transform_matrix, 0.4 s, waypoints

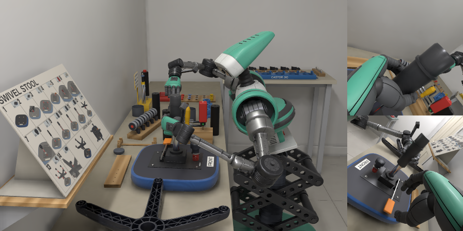R 460 5 256, 0 26 -97, 0 97 26, 45, tips 15 17 125, 24 77 125, 6 77 126, -10 40 66, -22 39 60. L 440 224 255, -24 -96 -14, -97 25 -1, 34, tips 21 -20 124, 24 -69 125, 6 -70 125, -10 -43 56, -22 -42 51. Base. Camera 291 1719 777, 10 -94 -32, -99 -10 -2
right matrix: -1.000 0.001 0.004 0.460 0.002 0.966 0.259 0.005 -0.004 0.259 -0.966 0.256; gripper: 0.045; thumb: 0.015 0.017 0.125; index: 0.024 0.077 0.125; middle: 0.006 0.077 0.126; ring: -0.010 0.040 0.066; little: -0.022 0.039 0.060
left matrix: -0.049 -0.969 -0.241 0.440 -0.137 0.245 -0.960 0.224 0.989 -0.014 -0.145 0.255; gripper: 0.034; thumb: 0.021 -0.020 0.124; index: 0.024 -0.069 0.125; middle: 0.006 -0.070 0.125; ring: -0.010 -0.043 0.056; little: -0.022 -0.042 0.051
base: 0.000 0.000 0.000

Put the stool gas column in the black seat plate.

right matrix: -1.000 0.001 0.003 0.461 0.002 0.966 0.258 0.005 -0.003 0.258 -0.966 0.255; gripper: 0.089; thumb: 0.015 -0.005 0.125; index: 0.024 0.098 0.125; middle: 0.006 0.099 0.126; little: -0.021 0.039 0.060
left matrix: -0.034 -0.971 -0.236 0.451 -0.136 0.239 -0.961 0.262 0.990 -0.001 -0.141 0.258; gripper: 0.040; thumb: 0.021 -0.017 0.123; index: 0.023 -0.072 0.125; middle: 0.006 -0.074 0.125; ring: -0.010 -0.042 0.056
